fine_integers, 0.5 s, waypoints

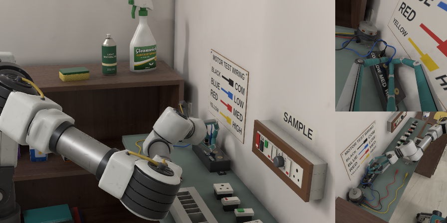R 665 1 70, 70 57 -44, 64 -76 4, 5, tips 0 -16 199, 4 4 196, -4 4 199. Camera -2 -1329 673, 34 88 -33, 93 -35 2
66478,51,7014,-22608,-8558,-14291,519,0,-1553,19851,381,434,19641,-427,374,19865

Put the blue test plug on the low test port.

66444,5,6298,-22618,-8550,-14282,816,0,152,19248,-1196,-672,18845,1697,-925,18760
